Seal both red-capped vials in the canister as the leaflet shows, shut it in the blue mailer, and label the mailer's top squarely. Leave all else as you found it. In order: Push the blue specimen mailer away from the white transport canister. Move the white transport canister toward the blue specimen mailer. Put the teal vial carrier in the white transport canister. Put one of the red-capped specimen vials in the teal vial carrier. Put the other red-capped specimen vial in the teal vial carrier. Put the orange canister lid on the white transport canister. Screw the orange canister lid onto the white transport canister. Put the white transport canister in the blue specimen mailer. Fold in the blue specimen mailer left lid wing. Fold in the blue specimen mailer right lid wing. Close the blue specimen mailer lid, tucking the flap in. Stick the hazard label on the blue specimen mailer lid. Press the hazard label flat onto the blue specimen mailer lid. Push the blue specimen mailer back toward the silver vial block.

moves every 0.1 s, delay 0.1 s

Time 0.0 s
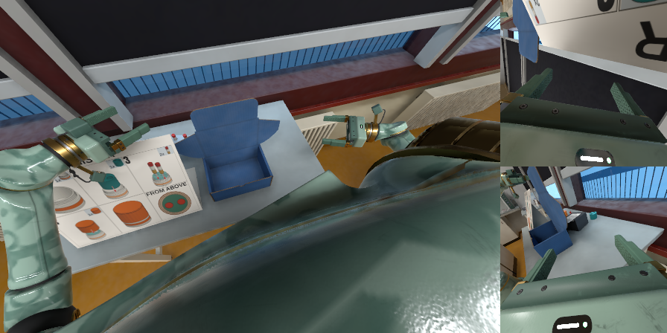C561 R568619357405518525526504596110e611585275 L421581331547520586412498548110e408601220

hold
R500499500
R499498502501501500500
R497497505504503500500e500501498
R495495508506505501500e500501497
R494492511508506501500e500501496 L500499499
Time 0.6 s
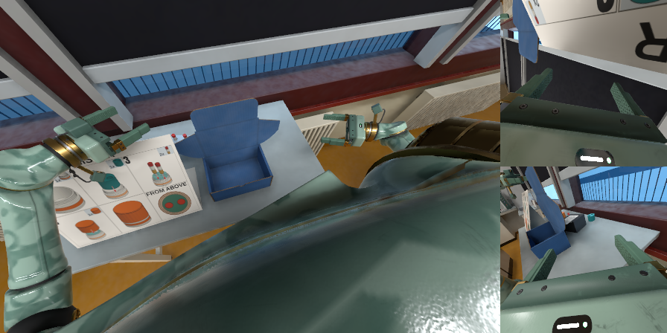C561 R567618358406517528529500596110e611585274 L421581331547520586412498548110e408601220

R494489515509509501500e500501496
R494487518510511502500e499502494
R494485520511514503500e499503493
R495483522511516503500e499503492
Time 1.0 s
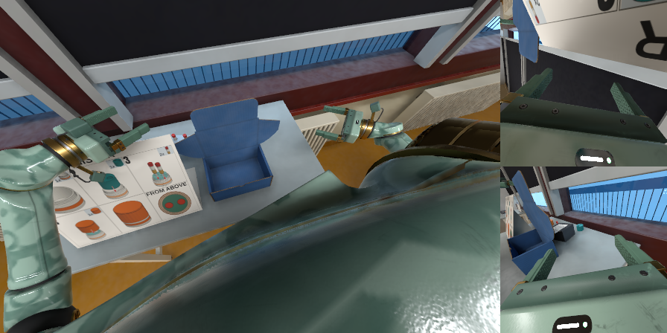C561 R564614365410510543542488590110e611586273 L421581331547520586412498548110e408601220

R498481523510518503500e499502491
R501481523508520503500e498502490
R504483521505522503500e498503488
R506486519502523503500e498503487
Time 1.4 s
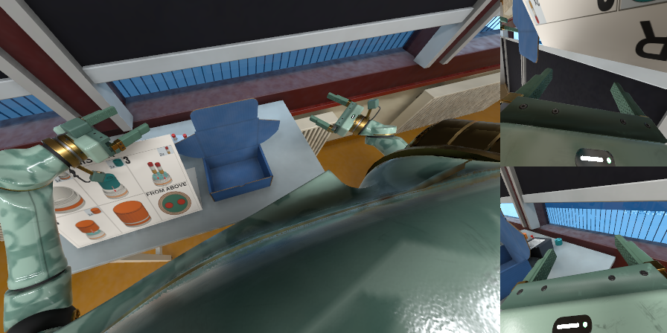C561 R563606375425499566565480574110e610587269 L421581331547520586412498548110e408601220

R509491516498524503500e498503487
R510497511495524502500e498503487
R510503505491522501500e498502487
R509510500487520501500
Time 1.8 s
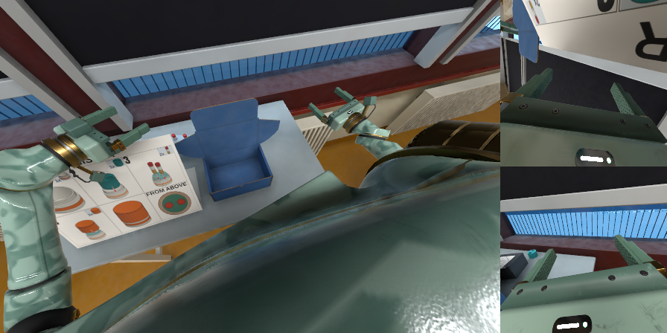C561 R566603381451501587586485549110e610588264 L422581331547520586412498548110e408601220

R506516494484517501500
R502521487481514500500e498501488
R498524480479511498500e497502488
R493527474478507497500e497502488
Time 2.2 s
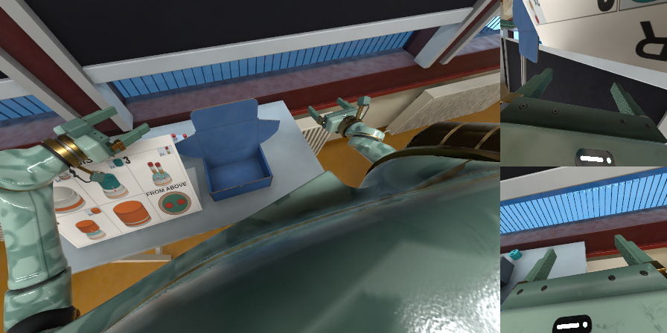C561 R568611378472523593595495530110e609588259 L421581331547520586412498548110e408601220

R490526470478504496500e498501490
R487524467478501496500e499500492
R486521465479499496500e500499492
R487518466481497496500e500499493
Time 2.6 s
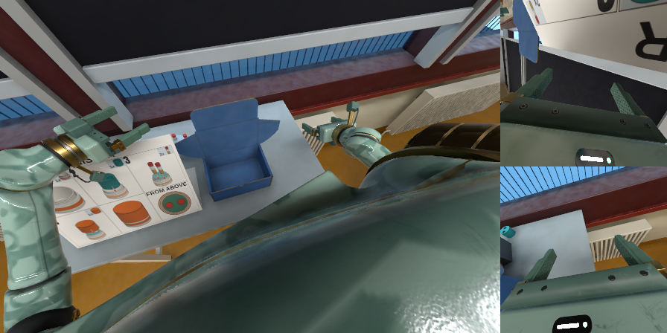C561 R564621364479553582596498526110e608589254 L422581331547520586412498548110e408601220

R487514467484495496500e500499494
R488511470486495497500e500499495 L500500500
R490508475488495497500e500499497
R493506480491496497500e500499498
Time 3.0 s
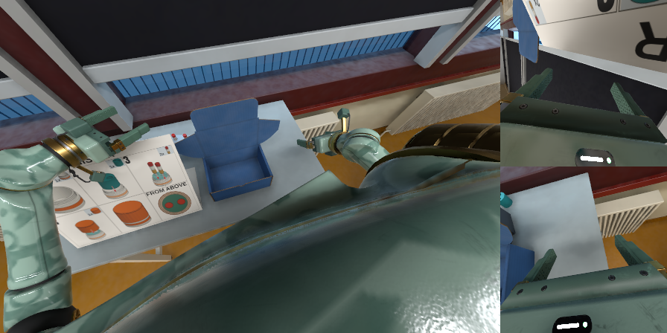C561 R558627351477571567595500533110e607589251 L421581331547520586412498548110e408601220

R495504486494497498500e501499499
R497502492496498499500e501499500
R499500497e501499501
Re501500500
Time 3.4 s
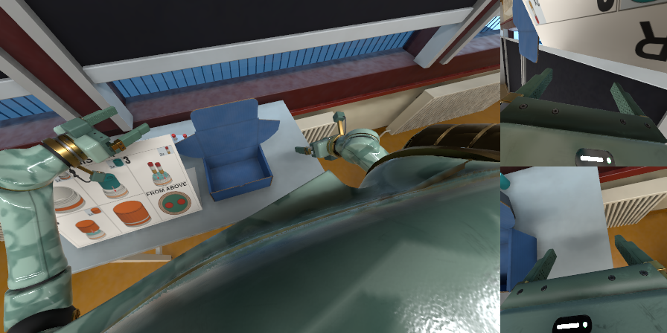C561 R556629345477577560593500537110e607589250 L421581331547520586412498548110e408601220

hold
hold
R479499493497501500479 L499487497
R457498486495502499460e474526511 L498476493
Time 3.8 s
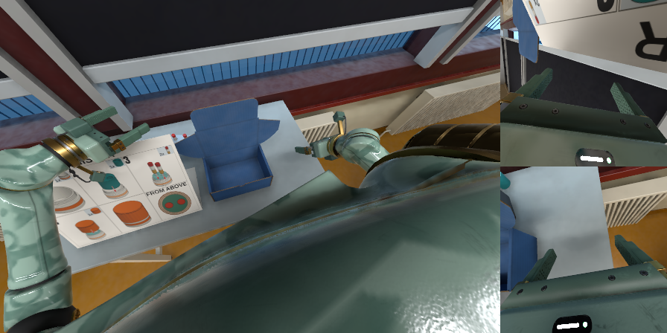C561 R556629345477577559593500536110e607589250 L421580331547520586412498548110e408601220

R447497484494503498460e462534513 L494472489
R446496483494503498468e456534514 L492474487
R447497483494503499500e450533513 L490477484
R449498484494503499500e444530510 L489479482
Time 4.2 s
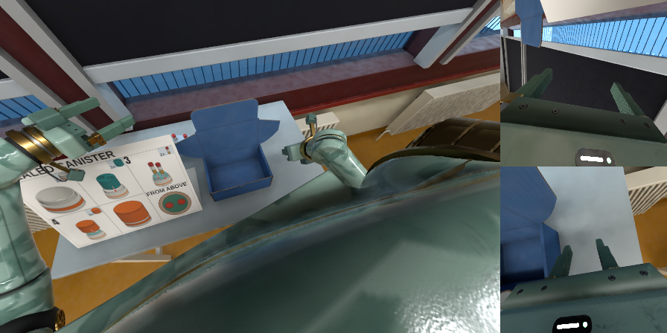C561 R534628338481582554595500532046e593601255 L419569326547520586412498548110e404598220

R450502488494502498500e442524510 L487480480
R454505493494502498500e446517509 L488482481
R471504497e466509505 L493490488
R490502499499500500497 L498496496
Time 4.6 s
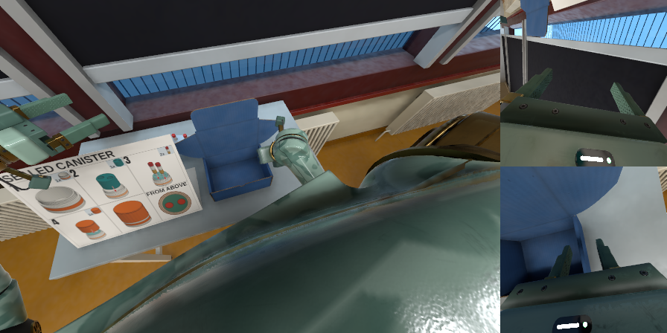C561 R514629334485586548596500529046e570612260 L414561318547520586412498548110e398595216

R500501499500500500497
R502500500
hold
hold
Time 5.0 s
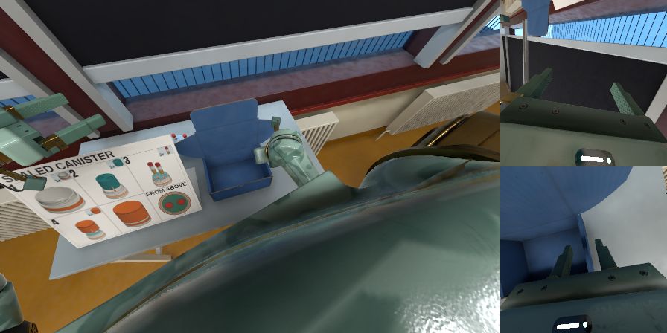C561 R513629334486586548596500529043e566612260 L414561318547520586412498548110e397595215

hold
hold
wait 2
L500499500500500499500
L500497499501500497500
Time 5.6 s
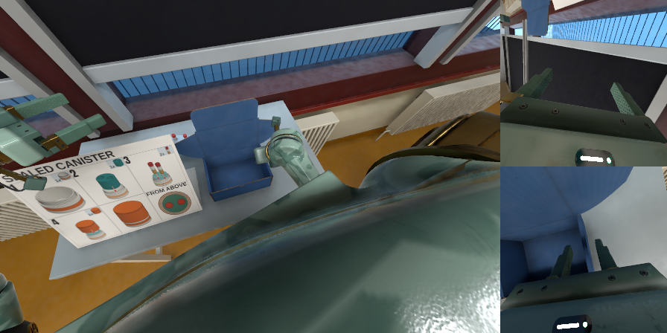C561 R513629334486586548596500529043e567612260 L414561318547520586412498548110e398595216

L499494498502500495500e501502497
L498491497504500492500e500501494
L497487496505499488500e501502492
L495484495506499485500e503504491
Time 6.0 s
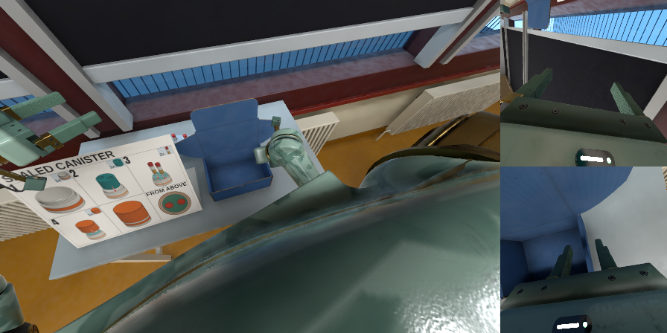C561 R513629334486586548596500529043e567612260 L413559317548514587412503548110e398595214

L491481493507499482500e503504489
L486478491507498478500e504505487
L481477489508497475500e505505485
L474475487509496472500e505506484
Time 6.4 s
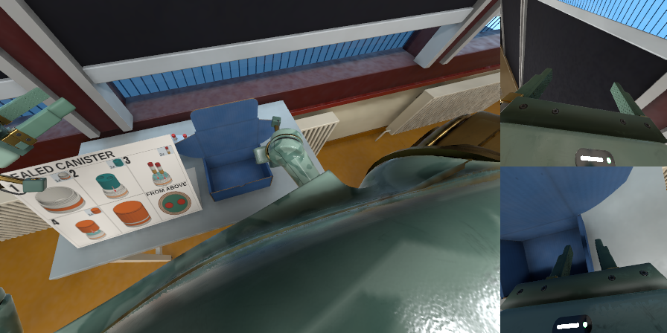C561 R513629334486586548596500529043e567612260 L409551315547493588415522547110e399597210

L465475484510494468500e506506482
L457477481509493465500e507505481
L449480478509492463500e508504480
L441486475509491461500e508504480
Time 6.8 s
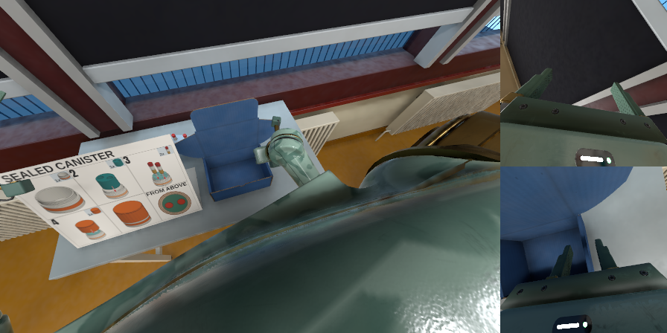C561 R513629334486586548596500529043e567612260 L395541308529464588428552546110e401599202

L433494472509490458500e508504479
L427503469508489456500e508503479
L424514466507488455500e509502479
L425526462507488454500e509501478
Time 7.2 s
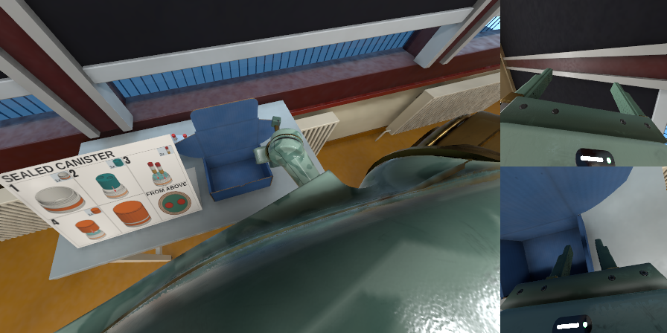C561 R513629334486586548596500529043e567612260 L367538296489447584462581546110e404600193

L428538460506487454500e509500477
L434549458504487454500e509499478
L443556457503487454500e508498478
L454562457502488455500e507497479
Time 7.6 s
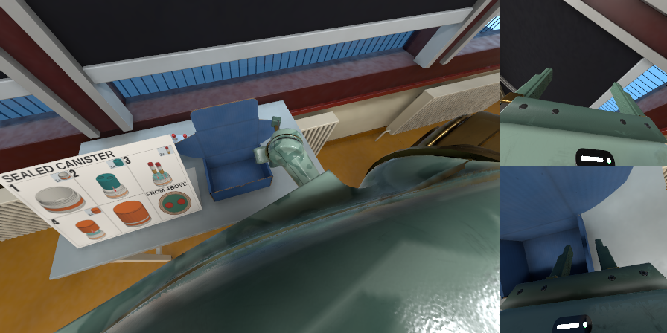C561 R513629334486586548596500529043e567612260 L337554279443463574511585551110e407599183

L465564457501488457500e507496480
L475564458501489459500e506495481
L486562460500490460500e505494482
L496557463499491463500e504494483
